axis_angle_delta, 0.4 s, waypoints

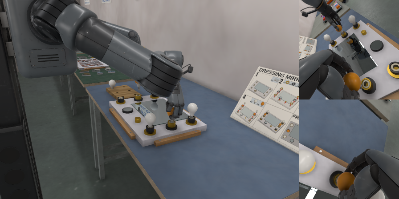R 498 -118 108, -1 41 -91, -18 -90 -41, 35, tips 17 16 124, 26 69 125, 6 67 124, -14 43 56. L 511 265 148, -1 7 -100, -8 99 7, 36, tips 16 -17 123, 26 -71 125, 6 -69 124, -14 -42 56. Base. Camera 20 -869 507, 41 84 -36, 90 -44 1

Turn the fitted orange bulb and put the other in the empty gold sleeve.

right position: -0.1 0.0 0.0; rotation: -0.20 0.21 0.96 0.2; gripper: 2.1; thumb: 0.2 2.1 -0.4; index: -0.1 -1.4 -0.4; middle: 0.0 -0.7 -0.2; ring: 0.0 0.0 0.0
left position: 0.2 -0.7 -0.2; rotation: -0.13 -0.14 0.98 2.4; gripper: 2.2; thumb: 0.1 -1.3 -0.2; index: -0.1 0.8 -0.2; middle: 0.0 0.5 -0.2; ring: 0.0 -0.1 0.0
base: 0.0 0.0 0.0
